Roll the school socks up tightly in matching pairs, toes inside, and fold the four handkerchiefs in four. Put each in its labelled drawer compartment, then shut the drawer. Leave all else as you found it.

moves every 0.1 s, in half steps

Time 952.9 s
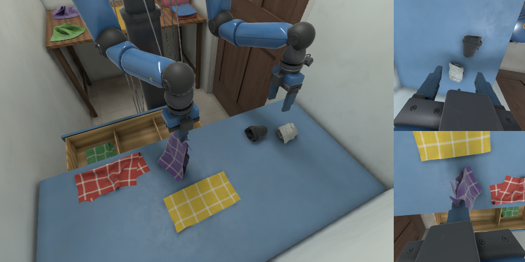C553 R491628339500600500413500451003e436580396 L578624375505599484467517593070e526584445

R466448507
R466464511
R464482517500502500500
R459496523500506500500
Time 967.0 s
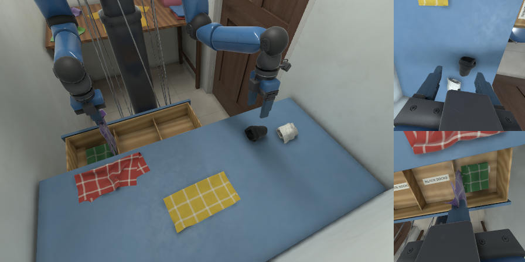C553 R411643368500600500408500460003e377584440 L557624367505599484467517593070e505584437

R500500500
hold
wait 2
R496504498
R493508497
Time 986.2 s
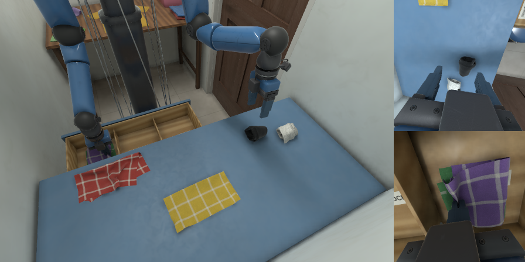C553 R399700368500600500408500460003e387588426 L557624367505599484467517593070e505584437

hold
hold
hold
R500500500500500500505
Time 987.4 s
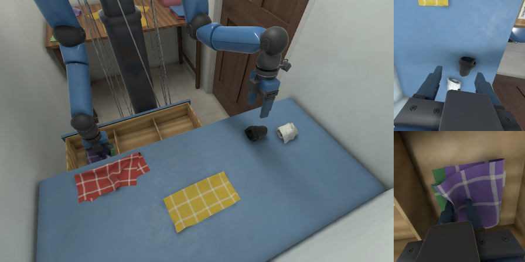C553 R396701366500600500408500460028e388588425 L557624367505599484467517593070e505584437

R496502498
hold
R500502500
hold
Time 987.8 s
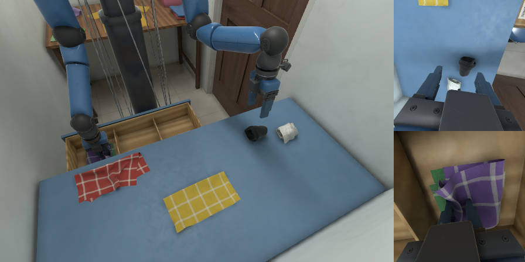C553 R396701366500600500408500460028e388588424 L557624367505599484467517593070e505584437

hold
R500500500500500500505
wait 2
R500502500
hold
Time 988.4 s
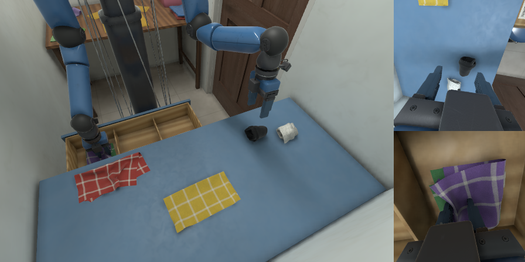C553 R396702366500600500408500460033e388588424 L557624367505599484467517593070e505584437

hold
R500500500500500500505
R498500499
R496500498500500500505
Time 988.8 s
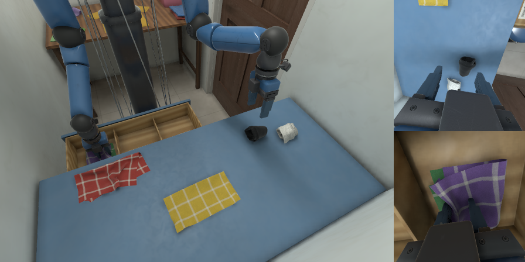C553 R396702366500600500408500460043e388588423 L557624367505599484467517593070e505584437

R495502498
R495502498500500500506
R495500498
R494500499
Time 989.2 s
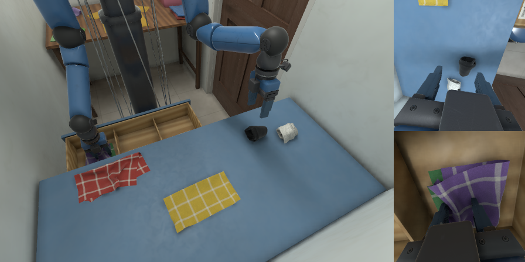C553 R395702366500600500408500460049e388588423 L557624367505599484467517593070e505584437

R495502498
R495502498
hold
hold
hold
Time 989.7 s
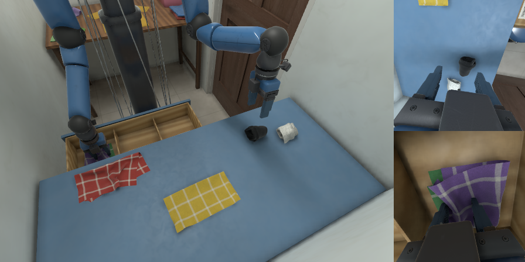C553 R394702365500600500408500460049e388588422 L557624367505599484467517593070e505584437

R500488500
R497474501
R497460501499500502500
R500448500
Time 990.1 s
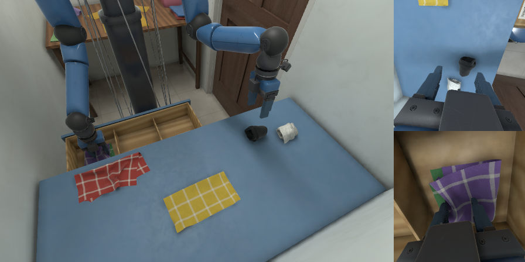C553 R393697365500600500408500460049e388587427 L557624367505599484467517593070e505584437

R503438499
R503434497
R505432494
R506432492
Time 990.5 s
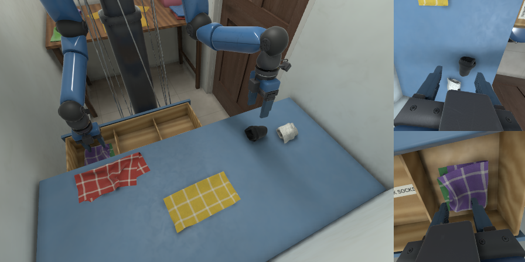C553 R394682365499600500408499460049e387586435 L557624367505599484467517593070e505584437

R506438492
R507444490
R506456492
R503470493
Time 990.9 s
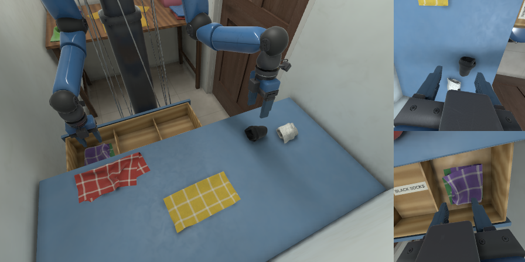C553 R395670363499600500408499460049e386585438 L557624367505599484467517593070e505584437

R502484496
hold
hold
hold
hold
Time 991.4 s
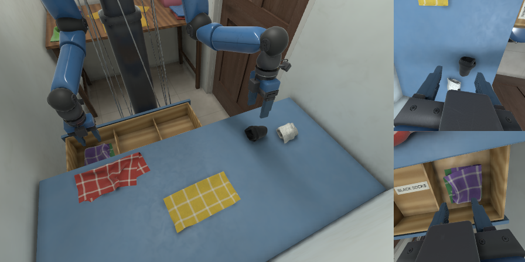C553 R395668362499600500408499460049e386585438 L557624367505599484467517593070e505584437

R504486495 L489494499498500499503
R510470492 L477488498496500498505
R516454485 L464484497495500498500
R520444480 L456480495493500497509
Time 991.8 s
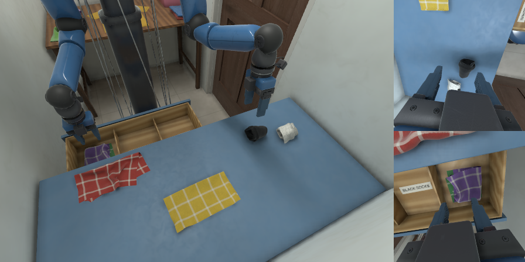C553 R398662360499600500408499460049e385585437 L552622367506598482468519593070e502585439

R528438478 L452478494491500496500
R533438476501498498500 L453478492490500498509
R537448471 L459482493492500499500
R542456466 L467484491495500498500
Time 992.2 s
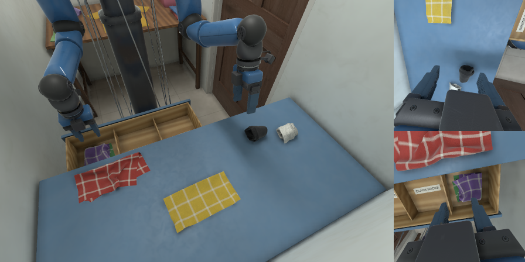C553 R405649355500600500409500459049e385586432 L542617366509596475468526591080e497587444

R547462464 L471486491
R552468462500498500500 L473488492
R557472462 L477490494
R560474459501498498500 L478490495
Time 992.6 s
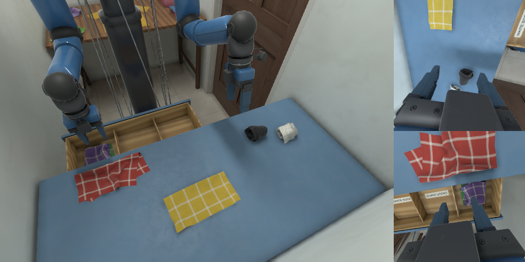C553 R416641346500600500409499458049e387588420 L536614364510596474468528591080e495587444

R563476458 L480490495
R566478457500498500500 L480490495
R568478456500496500500 L480492495
R568478456 L480492495
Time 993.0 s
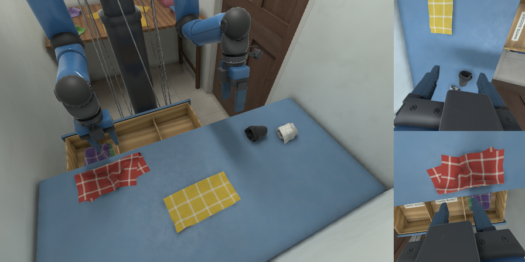C553 R431636336500600500410500456049e393588406 L532612363510596474468528591080e494587444

R568476456501498498500 L483492494
R568476456 L483492494
R565474459500498500500 L480494495
R562472460 L480494495
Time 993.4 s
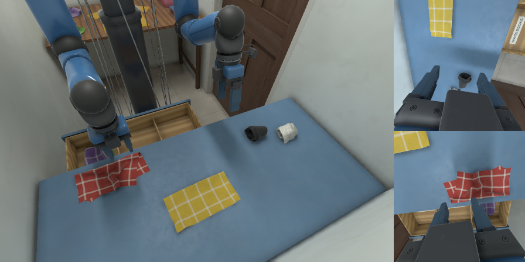C553 R446631327500600500411500455049e403585393 L527610362510596474468528591080e494587444

R562470460 L480494495
R562470460 L481494494
R561468462 L483494494
R559468461 L481494494
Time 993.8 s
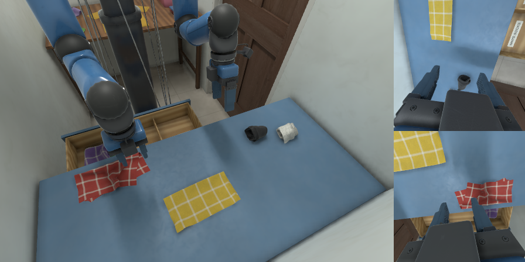C553 R459624318500600501411500455049e413579381 L523609360510596474468528591080e493587443

R559468461 L480494495
R561468462 L482494496
R556468464 L485496495
R549472470 L486496496
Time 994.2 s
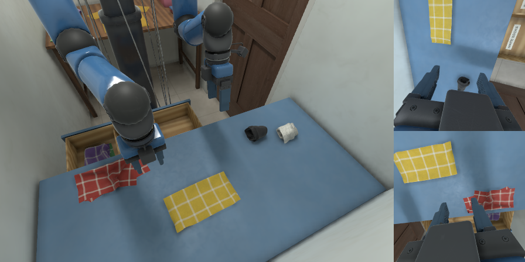C553 R471619310500600501411500455049e424569371 L520608359510596474468528591080e492587443

R537478477 L488498497
R525484483 L492498499
R513492491
hold
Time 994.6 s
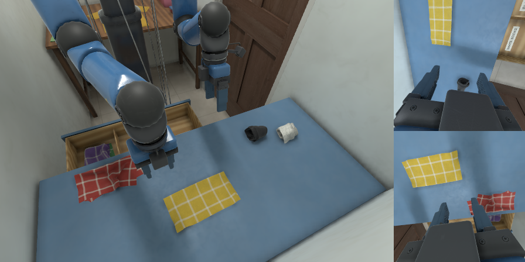C553 R479614305500600501411500455049e428564366 L518608359509596474468528591080e492587443

hold
R499498502 B500501500
B501507500
L500500500 B503519500
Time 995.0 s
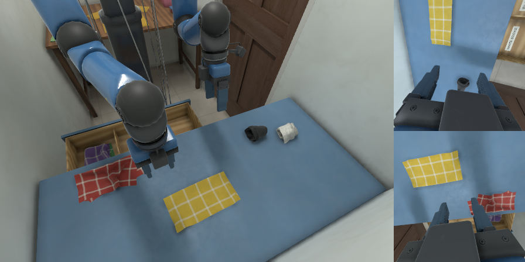C553 R479614305500600500411500455049e429564367 L518608359510596474468528591080e493587443

B506532500
B508543499
B509551499
B510557500
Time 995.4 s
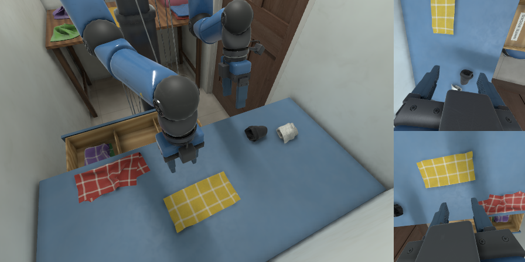C553 R497614310500600500411500455049e447564371 L536608363510596474468528591080e511587447

B510558500
B510554499
B509548499
B507540500
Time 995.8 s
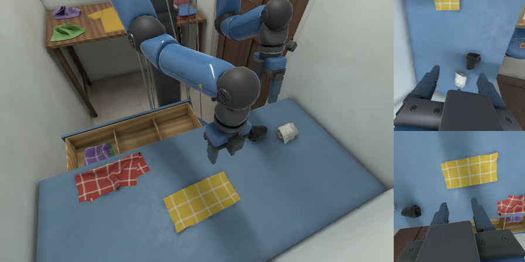C553 R519614315500600500411500455049e471564377 L558608369509596474468528591080e535587453

R495500498 B505529500
B503516500
hold
hold
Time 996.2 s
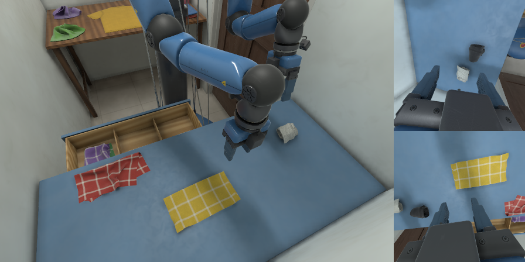C553 R530614318499600500411499455049e479564379 L569608371509596474468528591080e543587455

hold
hold
hold
hold
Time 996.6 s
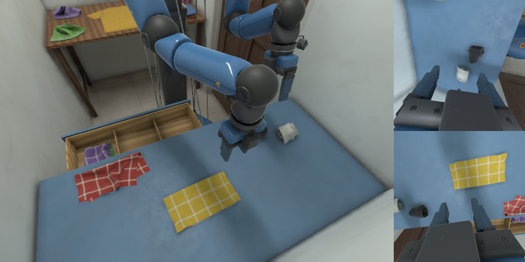C553 R528614317500600500411500455049e479564379 L567608371510596474469528591080e543587455

R504502502 L504502502
R498510499e500512500 L498510499e500512500
R496524500e500526500 L496524500e500526500
R496536500e500536500 L496534500e500536500
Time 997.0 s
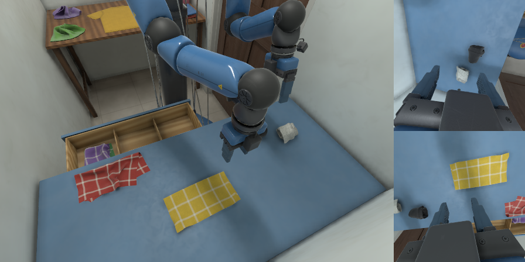C553 R529617317500600500411500455049e479567379 L568611371509596474468528591080e543590455

R500544500e500540500 L500544500e499540502
R503552499e500542500 L503552499e498542504
R502546501e500540500 L502546501e499542502
R500538500e500540500 L500540500e500540500
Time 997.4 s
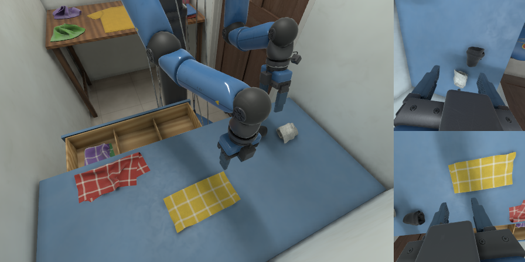C553 R529628317500600500411500455049e479576379 L568621371509596474468527591080e543599456

R497536501e500540500 L499538502e500540500
R497538501e500540500 L499538502e500540500
R500538500e500540500 L500538500e500540500
R502540501e500540500 L500540500e500540500
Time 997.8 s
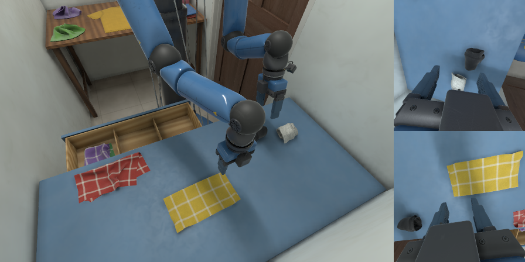C553 R529637317500600500411500455049e479585379 L568630371509596474469528591080e543608456

R502538501e500540500 L500538500e500540500
R500538500e500540500 L500538500e500540500
R500538500e500540500 L500538500e501540498
R498536499e500540500 L500536500e501540498
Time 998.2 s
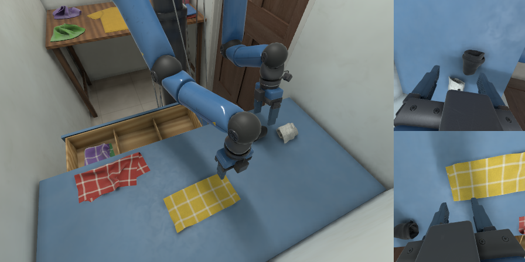C553 R529646317500600500411500455049e479594379 L568639371509596474469528591080e543617456

R500528500e500540500 L500528500e502540496
R500516500e501528498 L500518500e502528496
R500506500
hold
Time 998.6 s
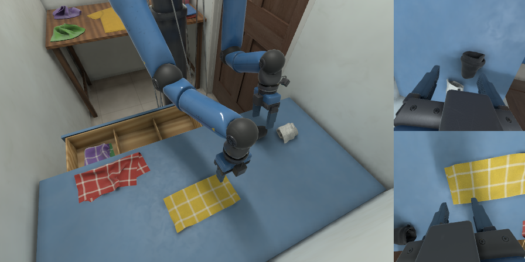C553 R529650317500600500411500455049e479600379 L568644371509596474469528591080e543623455

hold
L499500502
hold
R500504500
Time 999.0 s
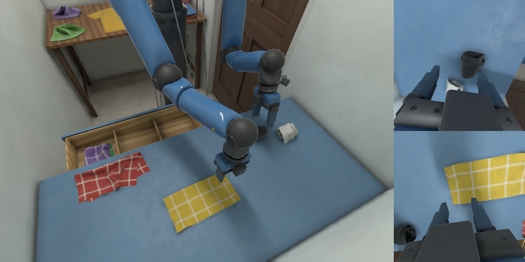C553 R529650317500600500411500455049e479600379 L568643371509596474469528591080e543622455

R503510497
R506516492501500498500
R508524488
R508532486502502496500
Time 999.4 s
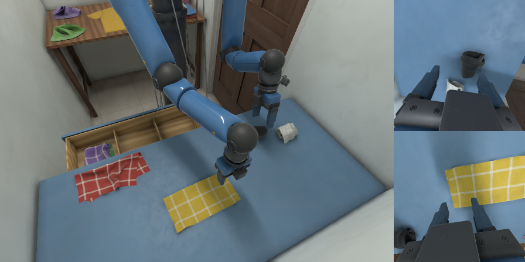C553 R530654316501600501411501455049e480598377 L568643371509596474469528591080e543622455

R508536486
R508540488500502496500
R506542492501502494500
R504540495
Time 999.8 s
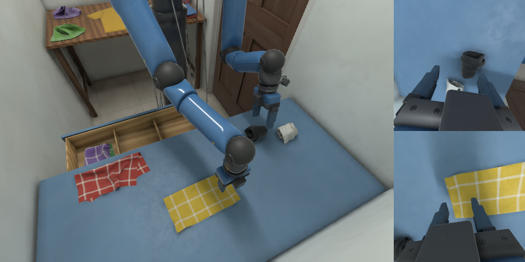C553 R532663313504600502410504457049e481595375 L568644371509596474469528591080e543622455

R503536499
R500532500
R500524500
R500516500
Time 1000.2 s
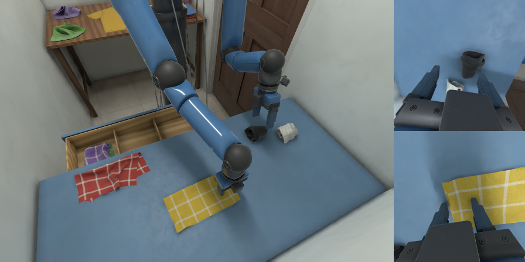C553 R532670313504600502410505457049e481593373 L568644371509596474469528591080e543622455

hold
hold
R499500502
R499504502
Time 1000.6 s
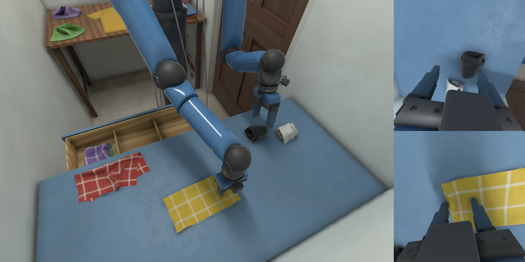C553 R532671313505600502410505457049e482593373 L568644371509596474469528591080e543622455

R500504500
R500504500
R500504500
hold
